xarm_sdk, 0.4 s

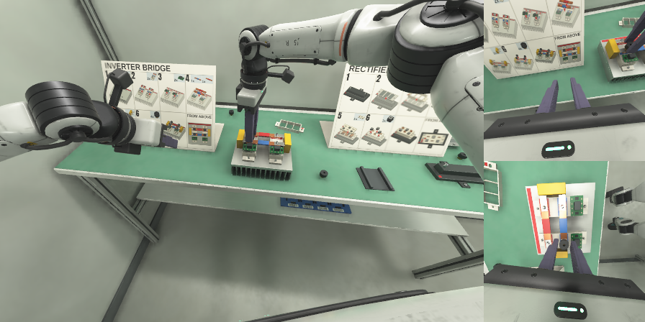R 595 -110 111, 0 0 -100, -89 47 0, 31. L 548 143 149, 62 -18 -77, -29 -96 0, 32. Base. Camera 149 -12 473, 67 -10 -73, -15 -99 0
right.set_servo_cartesian([595.1, -110.3, 110.9, 180.0, 0.1, -117.7])
right.set_gripper_position(207)
left.set_servo_cartesian([548.3, 143.3, 149.1, -179.8, -40.0, -16.8])
left.set_gripper_position(212)
base.move(0.0, 0.0, 0.0)

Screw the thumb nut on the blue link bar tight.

right.set_servo_cartesian([595.1, -110.1, 111.1, 179.9, 0.2, -70.7])
left.set_servo_cartesian([548.3, 143.2, 148.9, -179.8, -40.0, -16.8])
base.move(0.3, 0.2, 0.0)
